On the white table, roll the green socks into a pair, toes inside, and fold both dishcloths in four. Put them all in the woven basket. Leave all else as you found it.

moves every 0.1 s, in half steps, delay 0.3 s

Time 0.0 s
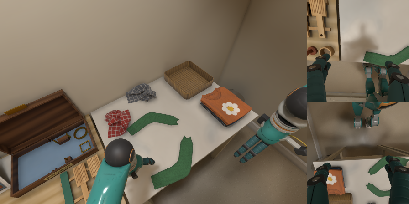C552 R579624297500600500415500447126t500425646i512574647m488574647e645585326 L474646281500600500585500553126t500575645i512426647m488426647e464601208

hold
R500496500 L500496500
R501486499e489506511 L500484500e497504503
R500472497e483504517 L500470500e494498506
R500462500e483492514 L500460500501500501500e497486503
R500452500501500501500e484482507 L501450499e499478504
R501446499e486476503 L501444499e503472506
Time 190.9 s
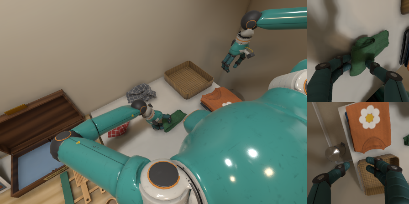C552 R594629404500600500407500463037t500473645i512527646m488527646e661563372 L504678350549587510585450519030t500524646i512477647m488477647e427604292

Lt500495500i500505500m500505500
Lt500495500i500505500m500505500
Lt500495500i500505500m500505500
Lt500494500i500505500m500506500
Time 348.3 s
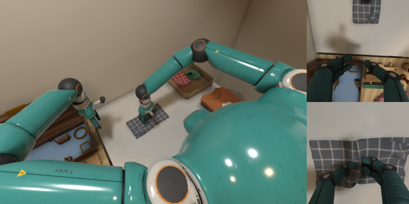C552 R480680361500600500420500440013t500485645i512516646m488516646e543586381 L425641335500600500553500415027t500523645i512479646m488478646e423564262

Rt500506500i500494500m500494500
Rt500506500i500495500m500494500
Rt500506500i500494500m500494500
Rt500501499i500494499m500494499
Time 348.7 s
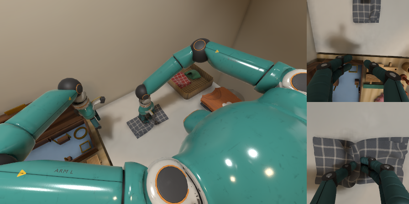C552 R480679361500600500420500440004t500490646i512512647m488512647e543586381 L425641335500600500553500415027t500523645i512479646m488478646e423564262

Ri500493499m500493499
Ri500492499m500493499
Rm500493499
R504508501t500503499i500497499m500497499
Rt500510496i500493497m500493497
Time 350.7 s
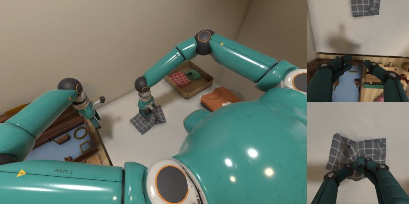C552 R482664363500600500420500440000t500492645i512505647m488504646e547575383 L425640335500600500553500415027t500523645i512479646m488478646e423564262

R535440543500502500500
R539458548504504501500
R540472549504504501500
R540484549503504502500
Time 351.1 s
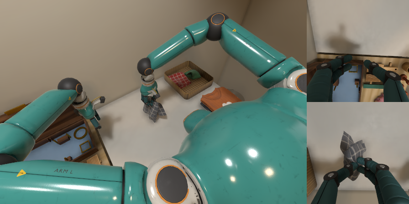C552 R489647371499600500419500441000t500492645i512505647m488504646e557565388 L425641335500600500553500415027t500523645i512479646m488478646e423564262

R535490546503504502500e543486516
R530492539
R517494521503502500500
R505500507
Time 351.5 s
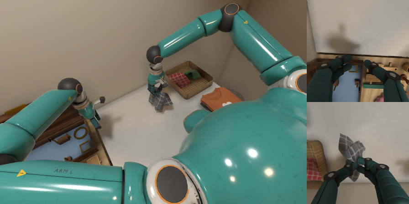C552 R497643382497600504417500443000t500492645i512505647m488504646e568561393 L425640335500600500553500415027t500523645i512479646m488478646e423564262

R500500500
hold
hold
hold
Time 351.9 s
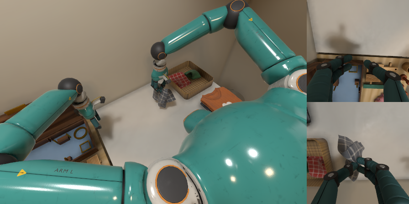C552 R499642385497600505417500444000t500492645i512505647m488504646e570560394 L425641335500600500553500415027t500523645i512479646m488478646e423564262

hold
hold
hold
hold
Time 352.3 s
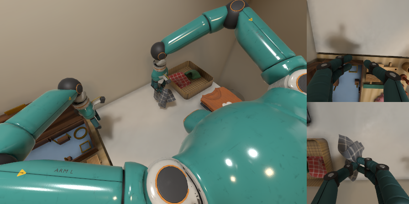C552 R500642385497600505417500444000t500492645i512505647m488504646e570560394 L425641335500600500553500415027t500523645i512479646m488478646e423564262

hold
hold
hold
hold
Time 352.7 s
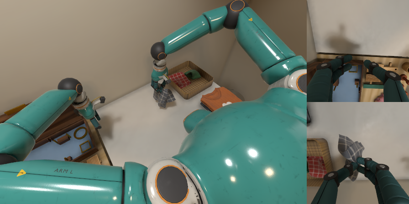C552 R499642385497600505417500444000t500492645i512505647m488504646e570560394 L425641335500600500553500415027t500523645i512479646m488478646e423564262

hold
hold
hold
hold
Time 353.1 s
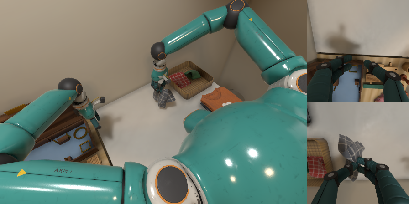C552 R499642385497600505417500444000t500492645i512505647m488504646e570560394 L425641335500600500553500415027t500523645i512479646m488478646e423564262

hold
hold
hold
hold
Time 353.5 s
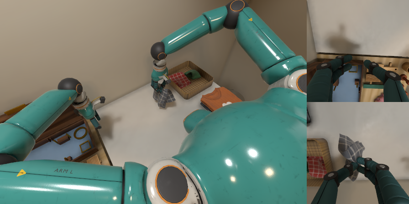C552 R499642385497600505417500444000t500492645i512505647m488504646e570560394 L425641335500600500553500415027t500523645i512479646m488478646e423564262

hold
R529494502497520500500
R558488504496540499500
R573484507496554499500e562470508
R578482505496560499500e566470506
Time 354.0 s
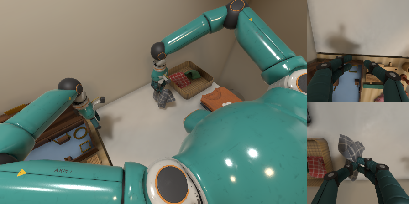C552 R500642385497600504416500446000t500492645i512505647m488504646e573559394 L425641335500600500553500415027t500523645i512479646m488478646e423564262

R579482506496562499500e573472504
R582488509495562496500e574478502
R583492511497564498500e577480499
R583500514498564499500e578486498
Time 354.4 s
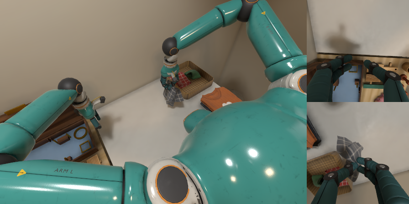C552 R517638386499600502401499485000t500492645i512505647m488504646e588553396 L425641335500600500553500415027t500523645i512479646m488478646e423564262

R582502519500562500500e576490494
R579502519500562500500
R577508522500562497500
R569510526500558497500
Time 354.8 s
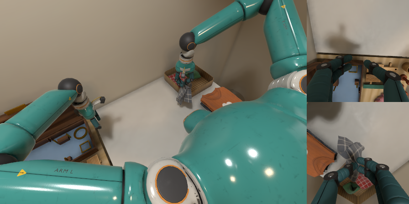C552 R535637388499600500406499533000t500492645i512505647m488504646e605549395 L425641335500600500553500415027t500523645i512479646m488478646e423564262

R555514533501550498500
R542518540500540500500
R524524547498530499500
R509530550497522495500e490512510
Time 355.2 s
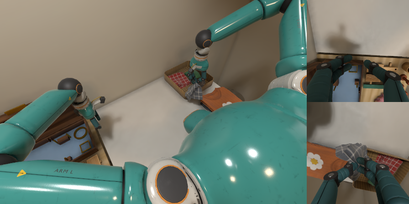C552 R551639394500600500430500571000t500492645i512505647m488504646e620551393 L425641335500600500553500415027t500523645i512479646m488478646e423564262

R495534552495512493500e468514515
R482536552492504494500e454520520
R475538551489500494500
R471542551489500494500
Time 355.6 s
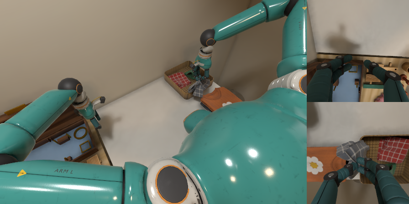C552 R555645404502600498446503584000t500492645i512505647m488504646e619555395 L425641335500600500553500415027t500523645i512479646m488478646e423564262

R468542551494500495500
R469542549495500496500
R470542548495500496500
R471542546494500495500
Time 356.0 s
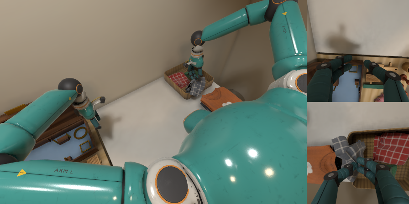C552 R550653416506599490447512584000t500492645i512505647m488504646e607562400 L425641335500600500553500415027t500523645i512479646m488478646e423564262

R474542543492500497500
R475542539494500498500
R480542532497500498500e452542500
R483540525
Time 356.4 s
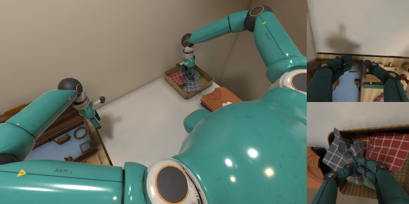C552 R543663426510598485448518583000t500492645i512505647m488504646e594574403 L425641335500600500553500415027t500523645i512479646m488478646e423564262

R487534520498500499500
R490530515
R495518509
hold
